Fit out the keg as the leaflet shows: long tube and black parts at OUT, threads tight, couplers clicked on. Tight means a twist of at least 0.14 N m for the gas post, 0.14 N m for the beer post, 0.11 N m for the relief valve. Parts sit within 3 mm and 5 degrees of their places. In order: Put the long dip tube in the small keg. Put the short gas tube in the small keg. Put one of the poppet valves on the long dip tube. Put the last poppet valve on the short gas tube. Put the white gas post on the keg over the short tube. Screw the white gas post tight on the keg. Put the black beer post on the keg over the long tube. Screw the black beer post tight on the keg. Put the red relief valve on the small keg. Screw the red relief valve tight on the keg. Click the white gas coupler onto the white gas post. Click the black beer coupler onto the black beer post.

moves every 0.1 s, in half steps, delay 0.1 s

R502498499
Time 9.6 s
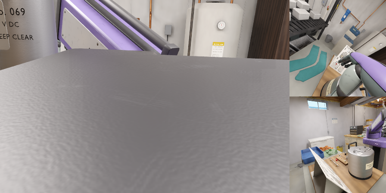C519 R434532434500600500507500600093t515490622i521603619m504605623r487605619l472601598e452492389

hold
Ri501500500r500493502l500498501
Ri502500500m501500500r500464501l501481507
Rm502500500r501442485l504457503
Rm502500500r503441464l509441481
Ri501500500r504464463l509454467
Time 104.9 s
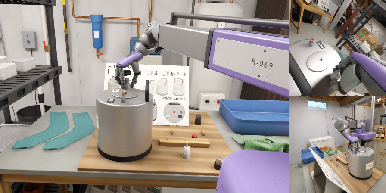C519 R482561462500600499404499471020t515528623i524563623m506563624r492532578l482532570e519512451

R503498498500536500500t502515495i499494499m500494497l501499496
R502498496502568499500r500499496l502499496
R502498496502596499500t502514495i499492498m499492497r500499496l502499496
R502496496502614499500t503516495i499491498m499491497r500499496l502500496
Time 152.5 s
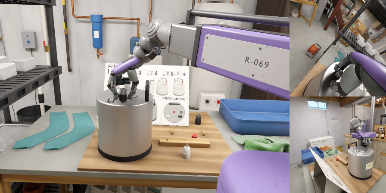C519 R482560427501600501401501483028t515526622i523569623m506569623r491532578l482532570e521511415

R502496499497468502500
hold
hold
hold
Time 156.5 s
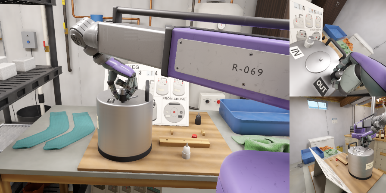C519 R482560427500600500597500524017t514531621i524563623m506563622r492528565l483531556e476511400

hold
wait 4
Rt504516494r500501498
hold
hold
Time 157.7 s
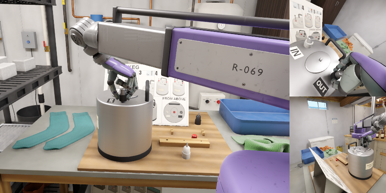C519 R482560427500600500597500524020t514529622i524564623m506564623r492528565l483531556e476511400

R502498499500442500500t500500499i500501500m500501500l500501500
R502498499500408500500t500499500i500502500
R502500496501388502500t500498500i500503500m500503500
R503498498501382502500t500498500i500502500
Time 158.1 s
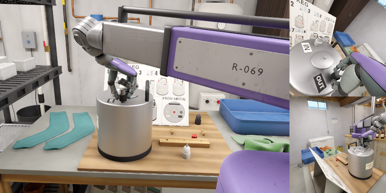C519 R482560427500600499577501564023t514527621i524565623m506565623r492528565l483531556e485511390

R503498498501380502500m500503500r500500502l500500503
R502498499501382502500i500501500r500500505l500500504
R502498499502380503500t501500500i500502500r499502508l500500507
R502498499502382503500r499501506l500500510
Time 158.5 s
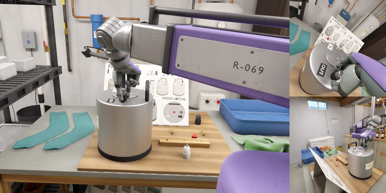C519 R482560427501600499507501600027t514526621i524567623m506568623r492528568l482531559e505511383

R504496499501382504500r499502507l500501509
R503496500500382503500r500501503l500500505
R504496502500382503500r500501502l500501502
R503496500500382503500r500501501l500501502
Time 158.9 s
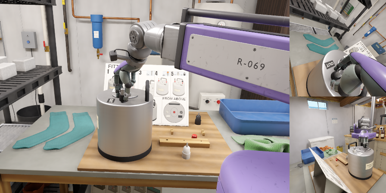C519 R482560427502600500433502574028t515526621i524569623m506569623r491530577l482531568e520511391

R503496500498380504500r500501501l500501502
R501496502498380504500
R501498502498382504500l500500502
R502498499497390502500l500500501
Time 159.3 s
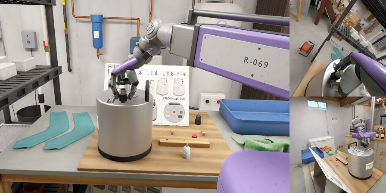C519 R482560427501600501400501504028t515526621i524569623m506569623r491532578l482532570e523511411

R502496499497426502500
R502496499498466501500
hold
hold
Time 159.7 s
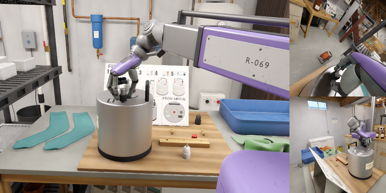C519 R482560427500600501408500461028t515526621i524569623m506569623r491532578l482532570e520511419

hold
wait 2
R502500499
hold
hold
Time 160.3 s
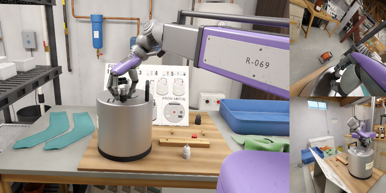C519 R482560427500600500408500461028t515526621i524569623m506569623r491532578l482532570e520511419

hold
Rt500502500i500498500m500497500
R502498499500502500500t500504500i500497500m500495500
Ri500497500m500495500
Rt500503500i500497500m500495500
R502498496500502500500t500498500i500497500m500495500
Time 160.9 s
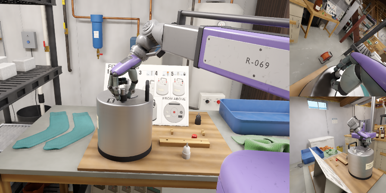C519 R482560427500600500408500462021t515529622i524565623m506564623r491532578l482532570e520511419

R502498496500508500500i500496500m500500499
R503498498500520500500m500501499
R503498500500536500500i500496499
R502498499500566500500t501505499i499499499m500496499
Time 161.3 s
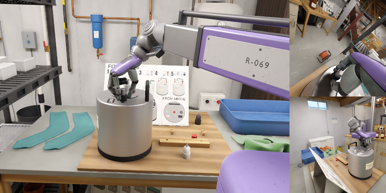C519 R482560427501600500403501474022t515527622i524562623m506564623r491532578l482532570e521511416

R502498499500594500500t501511497i499496499m500493498r500499496l501500498
R503498498501612502500t502517495i498492498m499490497l502499496
R503498498503614500500t502517495r500499496
R503498498503616500500i499491498r500499496l502499496
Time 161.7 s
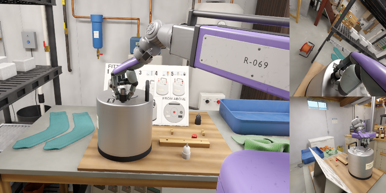C519 R482560427501600499409501542017t515530621i523562623m506562623r492531575l483531567e523512399

R503498498502614499500t502515495m500490496r500499496l501499496
R502498499502616499500r500499496l501499496
R502498499502616499500r500499496l501500496
R502498499502616499500r500499496
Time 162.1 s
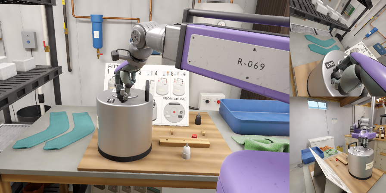C519 R482560427500600498465502594017t515530621i524562623m506562623r492529571l483530561e513512385

R502498499503616498500r500499496l501500498
R502498499503614498500r500499496l500500498
R502498499500616497500
R502498499499616498500r500500496l500501499
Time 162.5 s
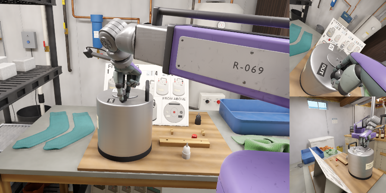C519 R482560427499600500541501591017t515530621i524562623m506562623r492528567l483530558e495512384

R502496499499616498500
R502496499499616498500
R502498499498608497500
R502496499498572497500
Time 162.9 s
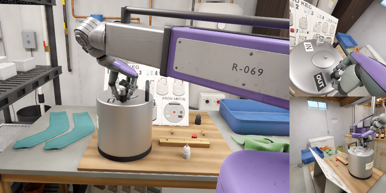C519 R482560427499600501593501537017t515530621i524562623m506562623r492528565l483531557e478511397

hold
hold
Rt501512496i498493498m500491496r500500498l501500500
Rt501509497i498494498m500493497
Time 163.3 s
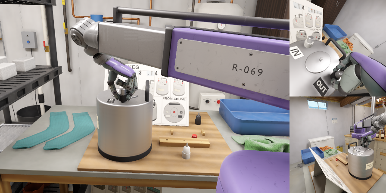C519 R482560427500600500597500524017t515530621i524562623m506562623r492528565l483531557e476511401

hold
Ri499494499
hold
hold
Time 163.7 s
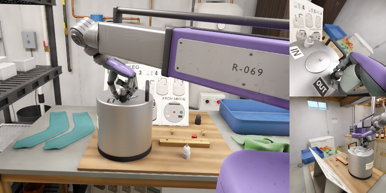C519 R482560427500600500597500524018t515530621i524562623m506562623r492528564l483531556e476511401

hold
Rt500508498i499496499m500495498
Rt500503499i500499499m500498499r500500499
R500496497500492500500t500499500i500501500m500501500r500500501
R502496499500476500500r499500500
R502498499501442502500t500499500r500500499
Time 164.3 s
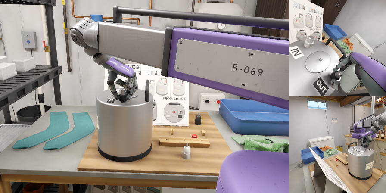C519 R482560427500600500596500527021t515529622i524564623m506564623r492528565l483531556e477511399

R502498499501408502500t500499500i500501500m500501500r500500499
R500498497500388500500t500497500i500503500m500503500
R502498499500382500500t500496500i500504500m500504499
R503498498501380502500t500498500i500502500m500502499
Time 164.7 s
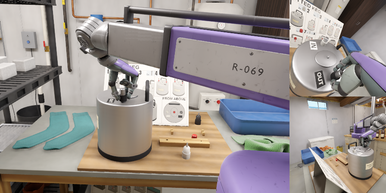C519 R482560427501600499563501578025t515526622i524566623m506566623r492528565l483531556e490511387

R504498499502380503500i500501500m500501500r500500501l500500502
R503498498502380503500t500501500i500502500m500501500r500500503l500499505
R503498500501382502500r499502509l499501507
R503496500501382502500m500501500l500500507
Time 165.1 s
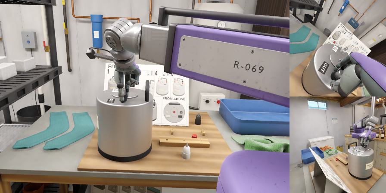C519 R482560427501600499486501599028t515525622i524569623m506568623r492528568l483530560e510512384

R503496500501382504500r499501505l499501508
R503496500501382504500i499500500r500501503l500501507
R503498500500382503500r500501503
R503498500500382503500r500501502
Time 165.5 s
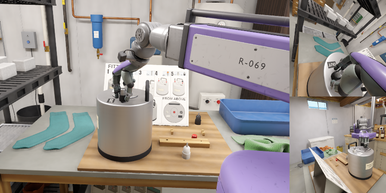C519 R482560427502600500420501559029t515526622i524569623m506569623r492531576l482531568e522512395

R503496500497382502500
R503496500497380502500l500501501
R501496502497388502500
R501496502497426502500
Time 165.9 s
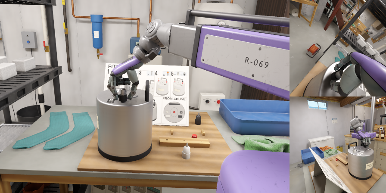C519 R482560427501600501401501484029t515526622i523569623m506569623r492531578l482532570e521511415

R503496500497468502500
hold
hold
hold
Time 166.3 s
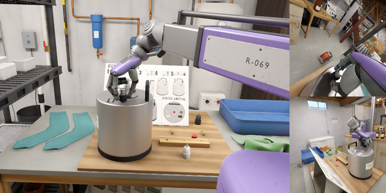C519 R482560427500600500408500462029t515526622i523569623m506569623r492531578l482532570e520511419

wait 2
R502500499
hold
R502500499
hold
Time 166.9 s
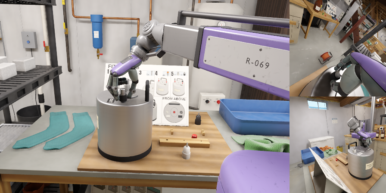C519 R482560427500600500408500462029t515526622i523569623m506569623r492531578l482532570e520512419

hold
Rt500503500i500497500m500497500
Rt500504500i500495500m500496500
Ri500495500m500496500
Rt500504500i500495499m500496500
R502498499500504500500t500499500i500495499m500496500
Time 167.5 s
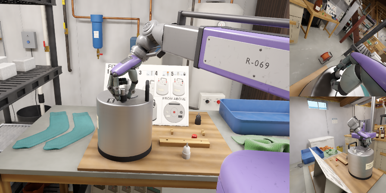C519 R482560427500600500408500462021t515529622i523564623m506565623r492531578l482532570e520512419

R502498499500508500500i501500500m500495500
R502498499500520500500t500505499i500499500m500499499
R504498499500536500500t501512497i499496499m500496498r500499496l501500498
R503498498502566499500t501514496i499494499m499495497l502499496
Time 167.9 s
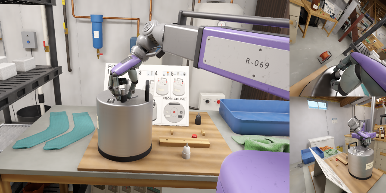C519 R482560427500600500404500470020t515529622i524563623m506563623r492531578l482532570e521512416

R503498498502594499500t502512497r500499496
R500498497502612499500t502512496i499493498m500493497r500499496l502499496
R502498499501616502500t503514495i498493498m500492497r500499496l501499496
R502498499503616500500t503516495i498491498m500491497r500499496l501499496
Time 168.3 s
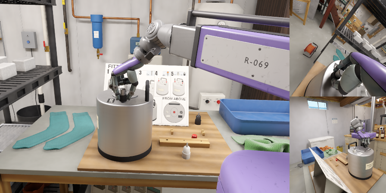C519 R482561427501600499406502533018t514530622i524563623m506563622r492530573l483531564e523512399

R503498498503616500500t503516494r500499496l501499496
R500498497503614500500r500499496
R502498499503614500500r500499496l500500498
R502498499502614499500r500499496
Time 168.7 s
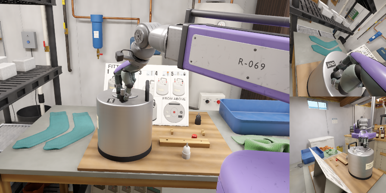C519 R482561427500600499456501590017t515531621i524563623m506563623r492529569l484530560e514512385

R502498499500616497500
R500498500500616497500t502515495r500500497l500501499
R500496500500616497500
R502496499500616497500
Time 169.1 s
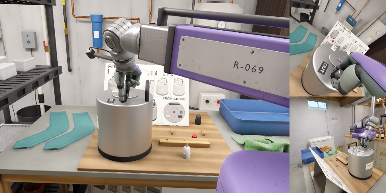C519 R482561427499600499532501595017t515531621i524563623m506563623r492528566l483530558e495512384

R502498499500616497500r500501497l501501499
R502498499499616498500
R502496499499608498500
R502496499498572497500
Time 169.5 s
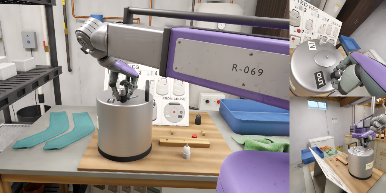C519 R482561427499600500589501545017t515531622i524563623m506563623r492529564l483531556e478511397

R502496499498532497500
hold
hold
hold
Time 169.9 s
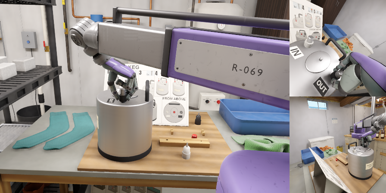C519 R482561427500600500597500524017t515531622i524563623m506563623r492529564l483531556e476512401

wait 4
Rt501508498i499496499m500496499r500500499
R502496499501498502500t499500500i500501500m500501500r500499500
R502496499501490502500t500499500r499500500
R502498499500476500500r500501500
R502498499500442500500t500499500i500501500m500501500r500501500
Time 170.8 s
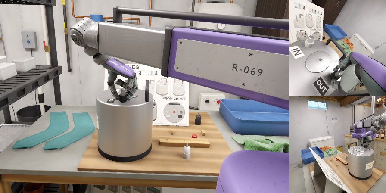C519 R482560427500600500596500528021t514529622i524564623m506564623r492529564l483531556e477511399

R502498499500408500500
R503498498500388500500t500496500i500504500m500504500r500500499
R503498498501384502500
R504498499501382502500t500498500i500503500r500500503l500500502
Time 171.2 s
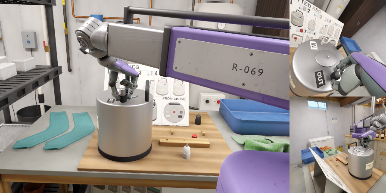C519 R482560427501600499562501578026t514526622i524567623m506567623r493529565l483531556e490512386

R503498498501382502500r499500503l499500508
R502498499501382502500r499501510l499500506
R502498499501382504500t501501500l499501508
R503496500501382504500r499501507l500500504
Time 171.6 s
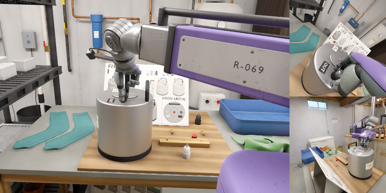C519 R482561427502600499487501599029t514525622i524569623m506569623r492530572l482531562e510512384

R504496502501382504500r500501504l500501506
R504496502500382503500l500501505
R503496500500382503500r500501501
R503496500500382503500
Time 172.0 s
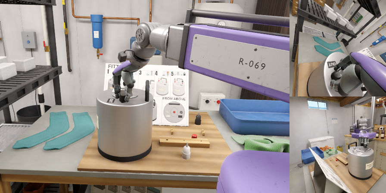C519 R482561427502600500420502560028t515526622i524569623m506569623r492531578l482532569e522512395

R501496502498380504500
R501498502497380502500
R501496502497388502500
R503496500497426502500
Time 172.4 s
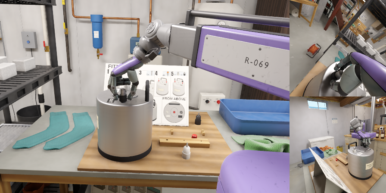C519 R482561427501600501401501483028t515526622i524569623m506569623r491532578l482532570e521511415

R502496499497468502500
R503498498
hold
hold
